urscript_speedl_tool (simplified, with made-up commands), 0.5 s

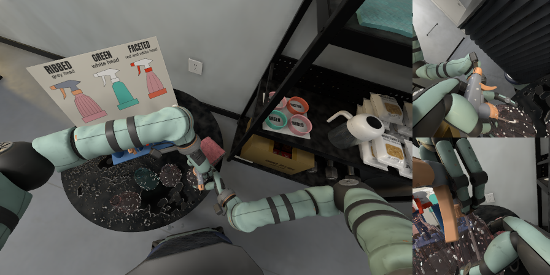R 26 569 114, -85 50 20, 22 -1 98, 64, tips 15 4 105, 18 80 106, 4 82 105. L 24 487 116, 0 100 1, -77 -1 63, 26, tips 16 -18 105, 18 -57 105, 4 -57 105. Base. Head -12 34. Camera 637, 9 90 44, 99 -10 0

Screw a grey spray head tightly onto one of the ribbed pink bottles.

right: speedl(in_tool([0.000, 0.004, -0.004, 0.99, 0.02, -0.56]), a=5)
right: rq_move(98)
right: set_thumb([-0.004, 0.000, 0.001])
right: set_index([0.000, 0.000, 0.000])
right: set_middle([0.000, 0.000, 0.000])
left: speedl(in_tool([-0.001, 0.002, 0.002, 0.02, -0.01, 1.66]), a=5)
left: rq_move(218)
left: set_thumb([-0.002, 0.000, 0.000])
left: set_index([0.000, 0.000, 0.000])
left: set_middle([0.000, 0.000, 0.000])
set_base([0.000, 0.000, 0.000])
set_head([0.00, 0.00])
